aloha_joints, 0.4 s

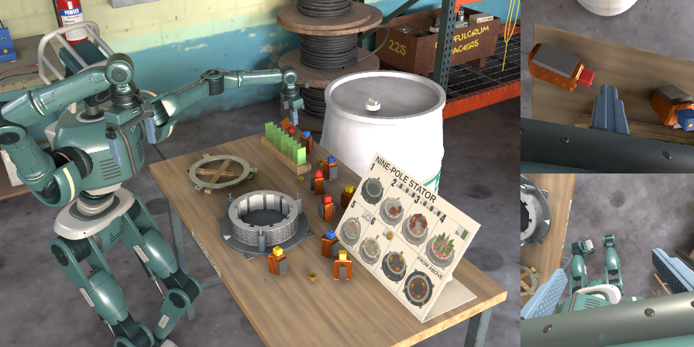R joints 159 28 -124 81 -34 107 -138, 377 -176 460, 0 0 -100, 0 -100 0, 110. L joints 117 89 -122 45 93 -80 15, 293 780 83, 6 9 -99, 85 -53 1, 0. Torso joints 380. Base. Camera 1310 -1026 1130, -47 71 -53, 85 53 -5
[2.037, 1.547, -2.133, 0.790, 1.621, -1.397, 0.257, 0.00, 2.779, 0.484, -2.172, 1.405, -0.598, 1.867, -2.404, 1.00, 0.380, 0.000, 0.000, 0.000]

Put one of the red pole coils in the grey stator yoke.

[2.037, 1.563, -2.115, 0.798, 1.599, -1.396, 0.106, 0.36, 2.779, 0.484, -2.172, 1.406, -0.599, 1.866, -2.404, 1.00, 0.380, 0.000, 0.000, 0.000]
